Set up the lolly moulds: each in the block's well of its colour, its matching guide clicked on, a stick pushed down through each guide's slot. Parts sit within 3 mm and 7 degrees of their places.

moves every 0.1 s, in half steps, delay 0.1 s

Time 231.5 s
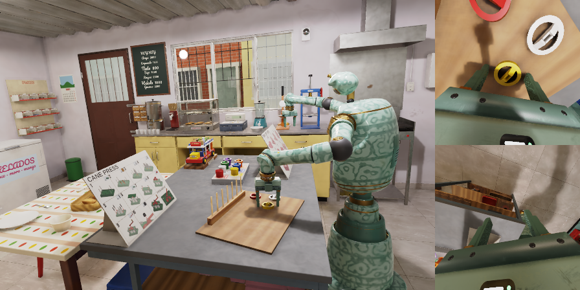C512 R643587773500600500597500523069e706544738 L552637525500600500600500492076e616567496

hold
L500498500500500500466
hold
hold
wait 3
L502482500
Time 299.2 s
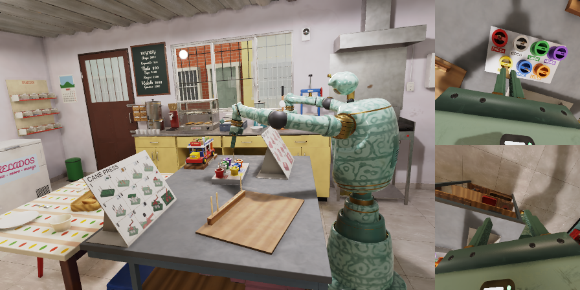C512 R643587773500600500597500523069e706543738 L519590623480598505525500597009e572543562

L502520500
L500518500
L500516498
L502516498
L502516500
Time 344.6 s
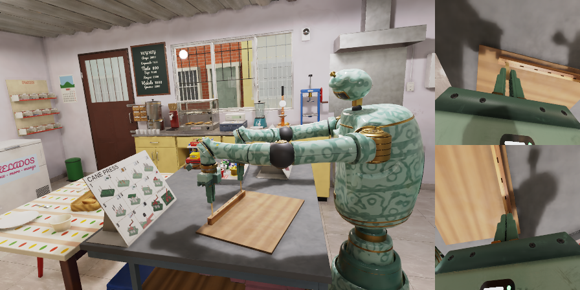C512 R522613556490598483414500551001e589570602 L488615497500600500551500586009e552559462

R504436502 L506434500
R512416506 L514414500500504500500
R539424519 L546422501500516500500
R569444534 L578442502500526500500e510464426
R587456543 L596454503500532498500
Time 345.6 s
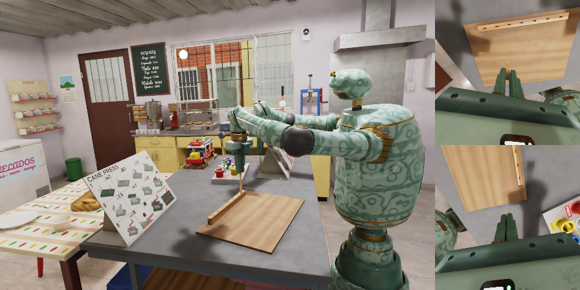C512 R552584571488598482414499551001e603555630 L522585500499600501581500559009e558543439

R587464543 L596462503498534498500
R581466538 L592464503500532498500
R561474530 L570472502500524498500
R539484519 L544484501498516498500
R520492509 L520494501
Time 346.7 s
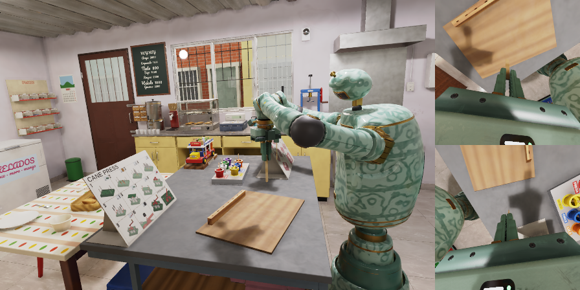C512 R573575582489598482414500551001e620547646 L546576501500600500594500533009e563535433

B498491500
B498487500
B498483500
B497480500
B496477500
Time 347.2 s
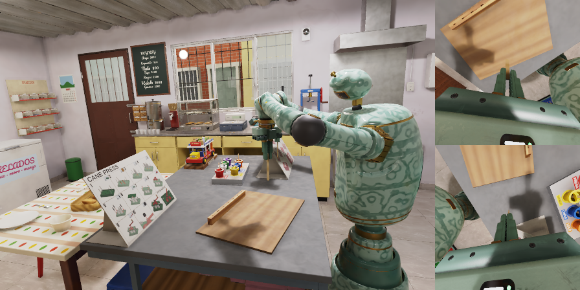C512 R575575587489598482414500551001e622547651 L548576506500600500594500534009e565535438

B496473500
B495470500
B495467500
B494463500
B494460500
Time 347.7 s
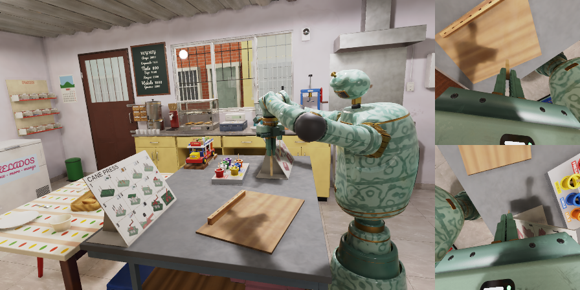C512 R582575601489598482414500551001e629547665 L555576520500600500594500534009e572535452

B493458499
B493456499
B493453500
B492451500
B492449500
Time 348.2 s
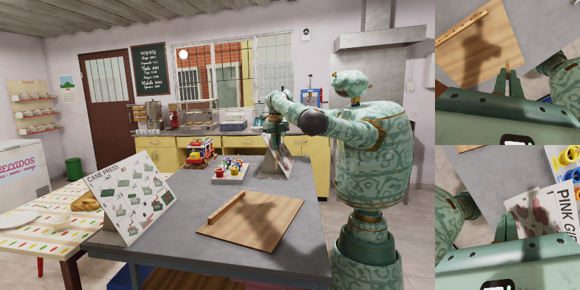C512 R593575623489598482414500551001e640547687 L565576542500600500594500533009e582535474

B492447500
B492446500
B491445500
B491443500
B491442500
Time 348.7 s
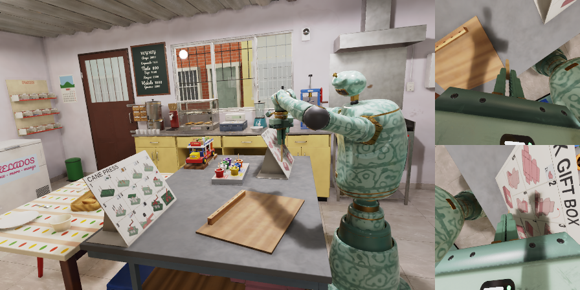C512 R605575650489598482414500551001e653547714 L578576569500600500594500533009e595535501

B491441499
B490441499
B490441500
B491441500
B491441500
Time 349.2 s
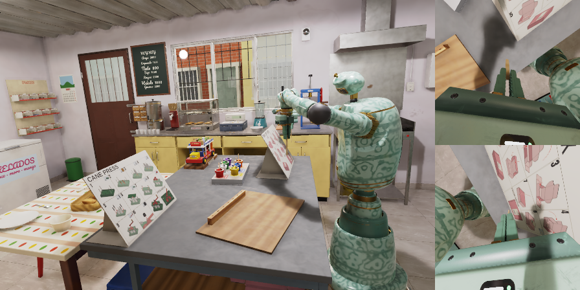C512 R620575680489598482414500551001e667547744 L592576599500600500594500533009e610535531

B491442500
B491443500
B491444500
B491445500
B492446499
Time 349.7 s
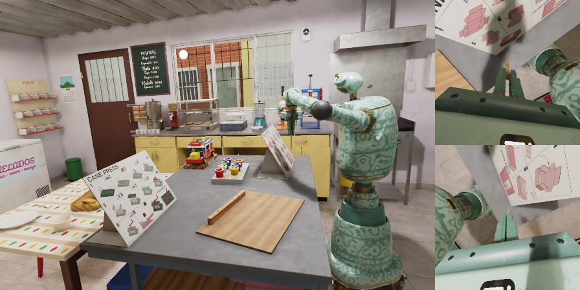C512 R634575710489598482414500551001e681547773 L607576629500600500594500533009e624535561

B492448499
R500500500 B492450500
B492452500
B493454500
B493456500
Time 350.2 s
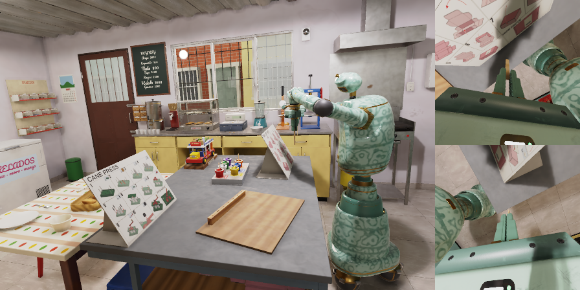C512 R647575736489598482414500551001e694548800 L619576655500600500594500533009e636535587

B494459500
B494462500
B495466500
B495468500
B495471500
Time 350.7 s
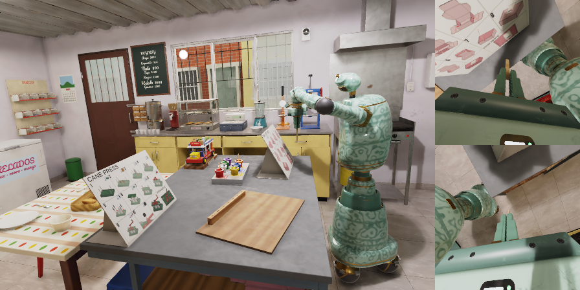C512 R656575756489598482414500551001e704548820 L629576675500600500594500533009e646535607

B496475500
B497478500
B497481500
B497485500
B498489499
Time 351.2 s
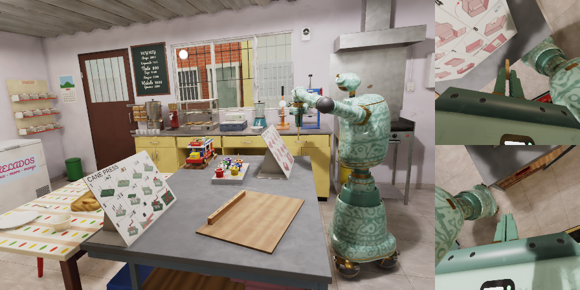C512 R662575769489598482414500551001e710548832 L635576688500600500594500533009e652535620

B499493500
B500497500
B501498501
B502495504
B503489509
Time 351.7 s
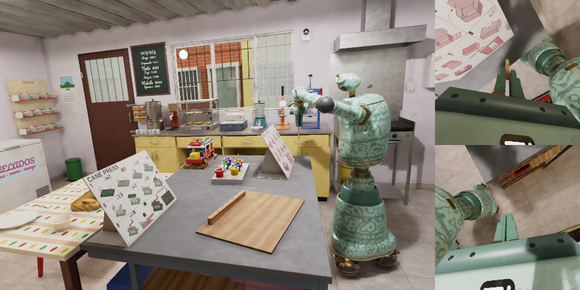C512 R664575772489598482414500551001e711548836 L636576691500600500594500533009e653535623

B506484514
B508479518
B510474523
B512470527
B514465531
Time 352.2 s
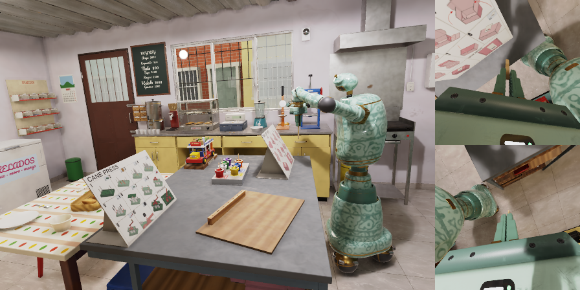C512 R659575777490598482411500546001e703548843 L637576694500600500592500539009e657535627

B515461534
B517457538
B519453542
B521449545
B522446547
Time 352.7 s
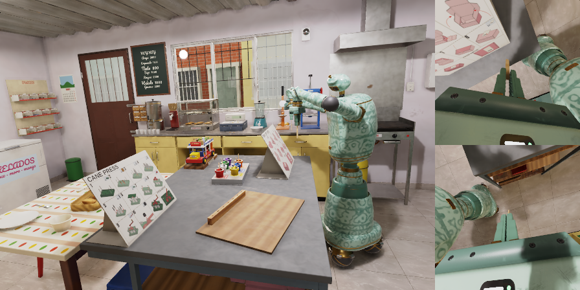C512 R648575787493598480406500533001e682548859 L637576702500600500586500551009e667535639

B524443550
B525441552
B526439554
B526437556
B527436557
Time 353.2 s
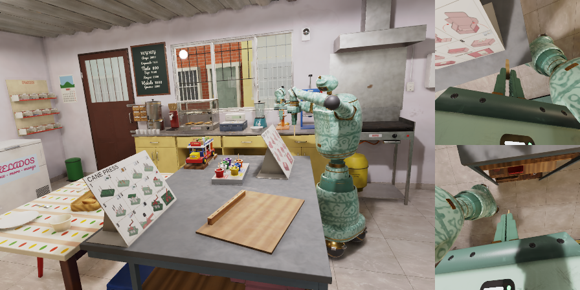C512 R629575799497598479401500514001e648548875 L635576713500600500574500567009e677535657

B528434558
B528433559
B528433560
B528434559
B528434559
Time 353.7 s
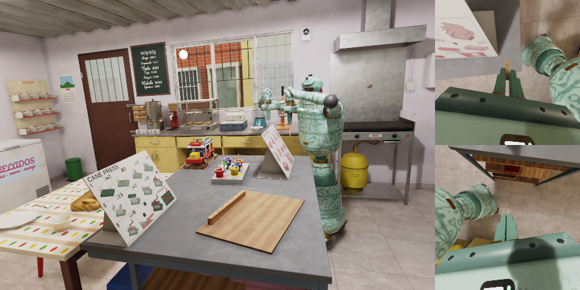C512 R606575807502598479400500491001e607548886 L630576725500600500557500582009e684535680

B528435558
B527436556
B526437555
B525440554
B524442551
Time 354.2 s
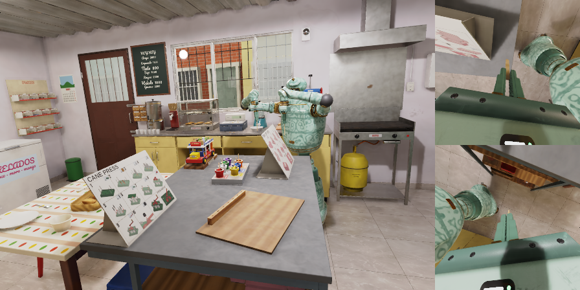C512 R581575810506598480405500470001e565548888 L623576736500600500538500593009e685535703

B523445549
B522448546
B520451543
B518454540
B517458537
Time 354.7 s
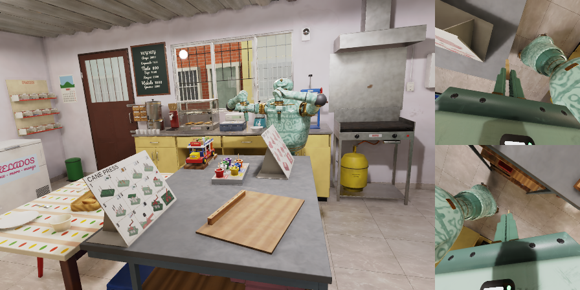C512 R560575808510598482412500453001e530548881 L615576743500600500520500598009e683535722

B515463533
B513467529
B511472525
B509477520
B507481516
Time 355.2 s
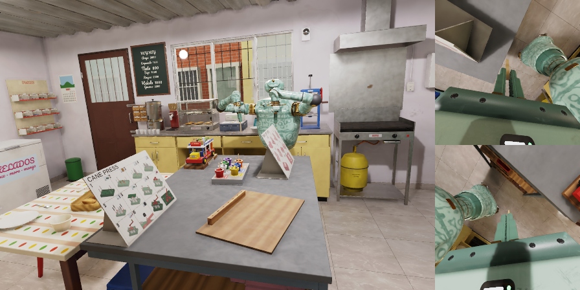C512 R547575805512598483418500442001e508548874 L610576747500600500508500600009e679535735

B505486512
B503492507
hold
hold
hold
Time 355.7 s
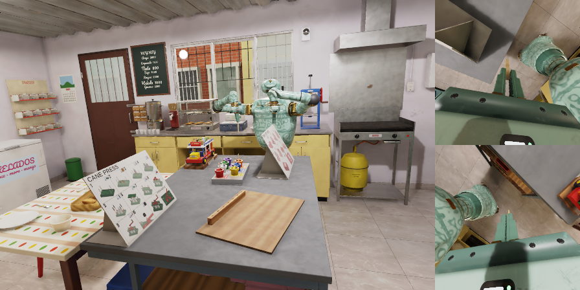C512 R543575804513598483421500439001e501548871 L608576748500600500504500600009e678535739

hold
hold
hold
B502498500
B505496499
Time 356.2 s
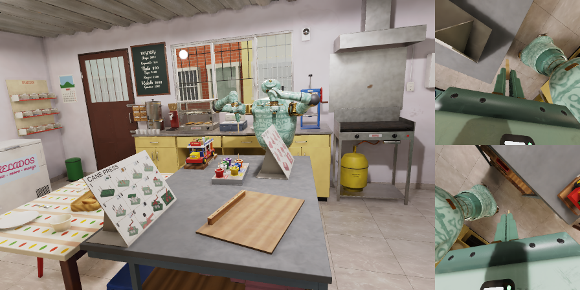C512 R543575804513598483421500439001e501548871 L608576748500600500504500600009e678535739

B507495498
B509493497
B511491497
B512490497
B514488496
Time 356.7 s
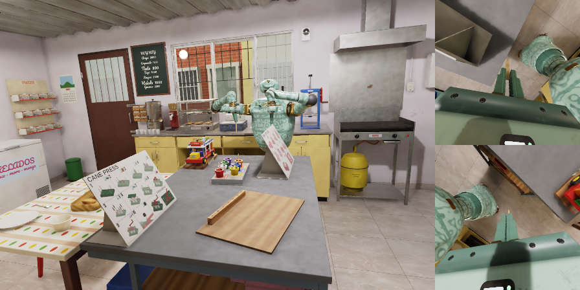C512 R537575803512598483420500440001e496548871 L602576747500600500505500600009e671535737

B517486495
B519485495
B520484494
B521483494
B522482494
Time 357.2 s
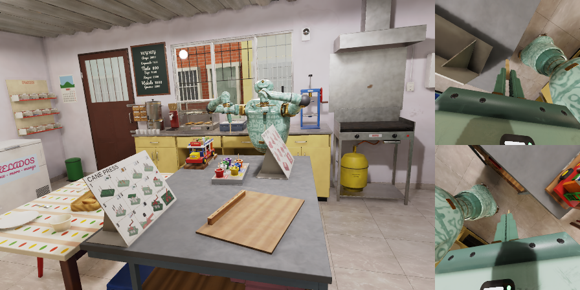C512 R524575802512598483419500441001e484548871 L588576745500600500507500600009e657535734

B523481493
B524480493
B525479493
B526479493
B527479493
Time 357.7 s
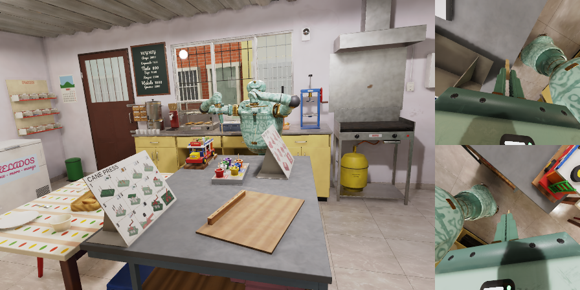C512 R506575802512598483418500443001e468548872 L568576743500600500509500600009e637535730

B526478493
B526478492
B526479492
B525480493
B525480493
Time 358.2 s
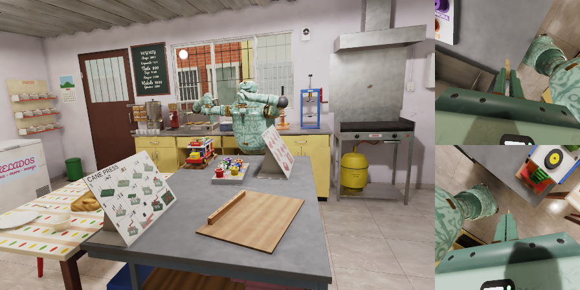C512 R486575802511598482416500446001e450548872 L546576741500600500512500599009e615535726

B524480493
B523481494
B522482494
B521483494
B519484495
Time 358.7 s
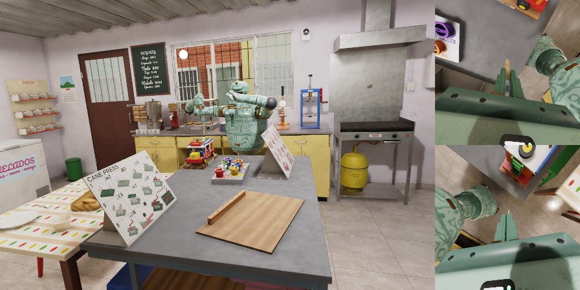C512 R467575802511598482415500448001e434548874 L526576740500600500515500599009e594535723

B517486495
B515487495
B514489496
B512490497
B510492497
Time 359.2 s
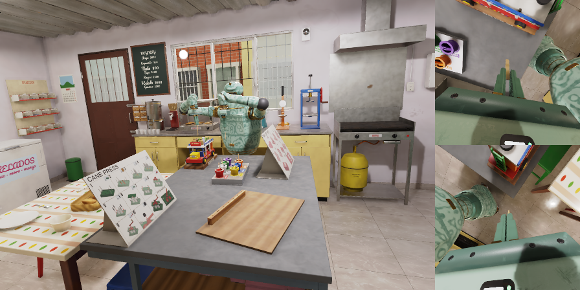C512 R455575803511598482414500449001e422548875 L512576740500600500517500599009e580535721

B508494498
B506496499
B503497499
hold
hold
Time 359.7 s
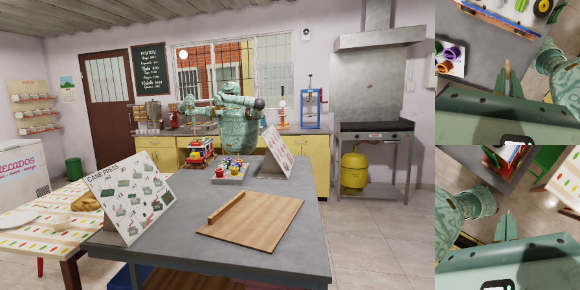C512 R449575803510598482413500450001e417548875 L506576739500600500517500598009e574535721

hold
hold
hold
hold
hold
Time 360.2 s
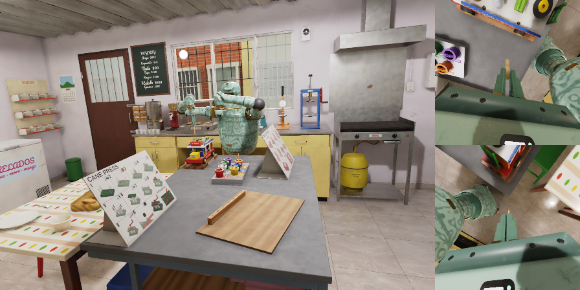C512 R449575803510598482413500450001e417548876 L506576739500600500517500598009e574535721

hold
L502502484
L503506464
L504512436500502500500
L504516414500504500500
L507520402
